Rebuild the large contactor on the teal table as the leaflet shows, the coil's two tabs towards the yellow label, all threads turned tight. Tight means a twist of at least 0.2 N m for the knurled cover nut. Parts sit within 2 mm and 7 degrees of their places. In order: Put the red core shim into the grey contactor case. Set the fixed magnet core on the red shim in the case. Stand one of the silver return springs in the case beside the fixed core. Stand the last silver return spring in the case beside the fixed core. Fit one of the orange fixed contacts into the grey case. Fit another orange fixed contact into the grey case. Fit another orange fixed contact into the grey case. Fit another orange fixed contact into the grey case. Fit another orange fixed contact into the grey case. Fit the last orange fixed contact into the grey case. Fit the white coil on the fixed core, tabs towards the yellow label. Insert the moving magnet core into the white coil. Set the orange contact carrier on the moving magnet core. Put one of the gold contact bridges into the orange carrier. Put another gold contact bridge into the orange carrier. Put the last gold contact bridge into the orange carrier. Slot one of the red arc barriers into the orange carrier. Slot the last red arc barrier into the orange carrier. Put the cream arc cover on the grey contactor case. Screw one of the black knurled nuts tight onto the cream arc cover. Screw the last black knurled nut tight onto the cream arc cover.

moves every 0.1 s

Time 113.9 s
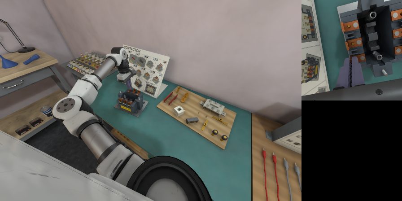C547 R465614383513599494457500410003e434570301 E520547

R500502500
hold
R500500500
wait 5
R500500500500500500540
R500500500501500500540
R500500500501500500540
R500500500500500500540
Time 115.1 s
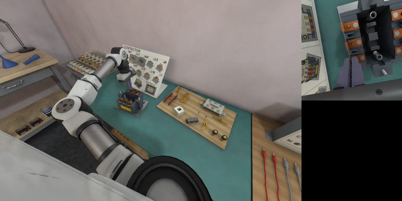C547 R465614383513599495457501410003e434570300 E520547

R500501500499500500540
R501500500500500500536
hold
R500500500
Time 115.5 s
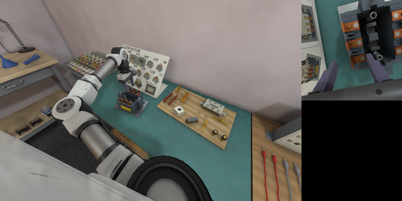C547 R465614383513599495457501410060e434570300 E520547

R500499500
R500492500500501500500
R502485499500505500500
R509486496502512500500
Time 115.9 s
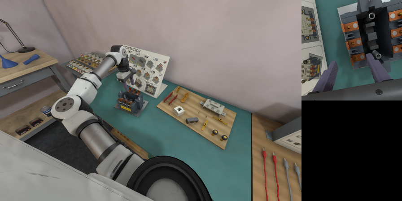C547 R465611383513599494455501411060e435569301 E520547

R518491492503520500500
R529495487503526500500
R539497484504531500500
R547500480504535500500
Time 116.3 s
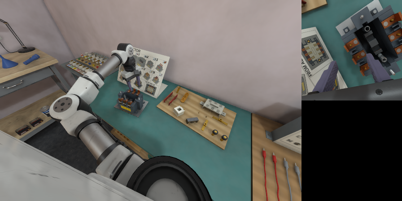C547 R477608378511599496426505433060e434568300 E520547

R552502477504538500500
R555503476504539501500
R556504476504538501500
R557505475503538501500
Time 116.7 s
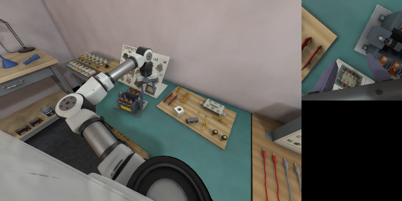C547 R499609368507600497402506483060e437570303 E520547

R556506475503539500500
R556507475503539501500
R554508476502538501500
R551509478502535501500
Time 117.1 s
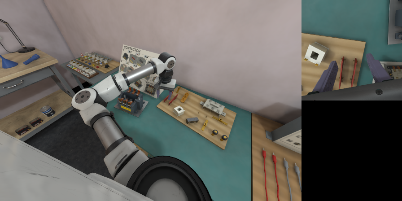C547 R523612357504600499408504540060e445571312 E520547

R546509480501533501500
R539510482501530501500
R533511485501526501500
R526512489501522501500
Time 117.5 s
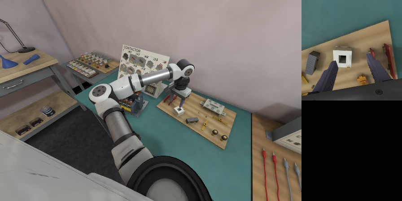C547 R540616350501600500434501576060e455573320 E520547

R519512492501518501500
R511512495500514500500
R505510498500509500500
R502506499500505500500
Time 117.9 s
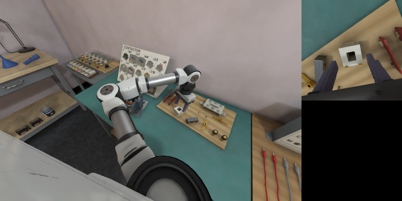C547 R546621347500600500452500588060e459575323 E520547

hold
hold
R499501500
R499505500500499500500
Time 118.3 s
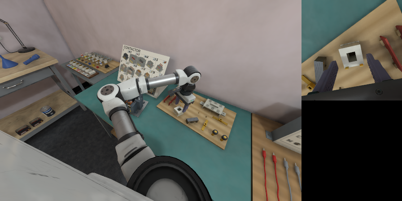C547 R546622347500600500454500589060e459575323 E520547

R499509500
R499512500
R499512500
R500510500
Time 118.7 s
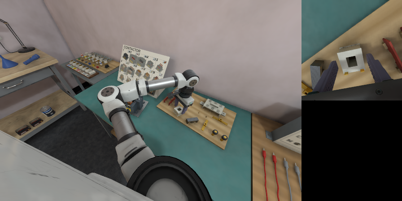C547 R545627347500600500453500588060e459577322 E520547

R500508500
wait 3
R500500500500500500479
hold
hold
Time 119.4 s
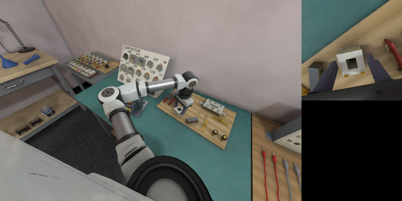C547 R545629347500600500453500588060e459578322 E520547

hold
hold
hold
hold
hold
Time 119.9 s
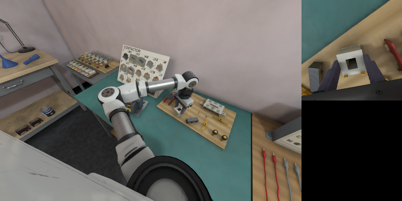C547 R545629347500600500453500588048e459578322 E520547

R500495501
R500486501
R500477500500499500500e502493501
R500471500500497500500e502490501
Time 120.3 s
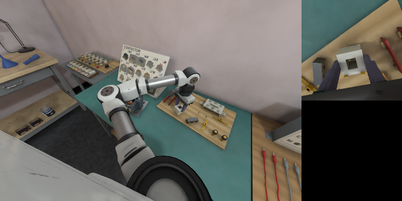C547 R545622347501600500452500588048e459576323 E520547

R496472501500489500500e500485499
R490476502500478500500
R483481504500469500500
R477484506500463500500
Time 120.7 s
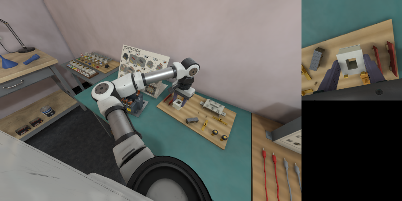C547 R540612349500600500425500566048e457571321 E520547

R473486506500461500500
R471488507500460500500
R469489507500460500500
R468490508500460500500
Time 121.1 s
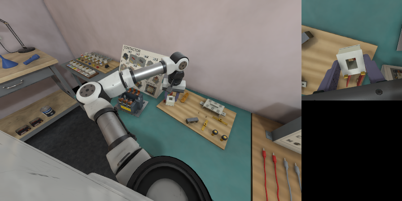C547 R528608351500600500401500513048e448566314 E520547

R468490508500460500500
R468492507500460500500
R467493507500460500500
R467493508500460500500
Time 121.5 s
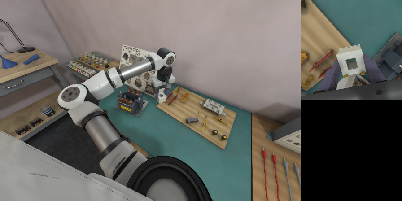C547 R514604355500600500411500455048e441562306 E520547

R467494508500461500500
R467495508500461500500
R467495508500460500500
R467496508500460500500
